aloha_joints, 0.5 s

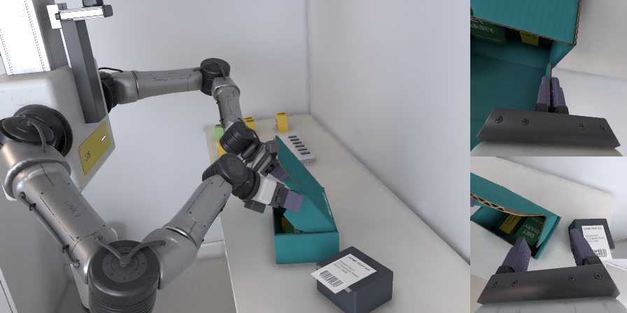R joints 57 47 -70 121 -152 60 38, 551 -135 190, 73 34 -59, 55 -81 21, 71. L joints 88 31 -112 112 31 -71 102, 567 101 144, 72 -1 -69, -1 100 -3, 2. Torso joints 346. Base. Camera 494 -984 657, -5 92 -38, 100 1 -10
[1.536, 0.538, -1.946, 1.951, 0.533, -1.231, 1.786, 0.02, 1.001, 0.813, -1.219, 2.110, -2.650, 1.043, 0.662, 0.75, 0.346, 0.000, 0.000, 0.000]

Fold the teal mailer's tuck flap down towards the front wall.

[1.535, 0.537, -1.947, 1.945, 0.545, -1.224, 1.779, 0.00, 1.071, 0.901, -1.323, 2.037, -2.469, 0.692, 0.234, 0.85, 0.346, 0.000, 0.000, 0.000]
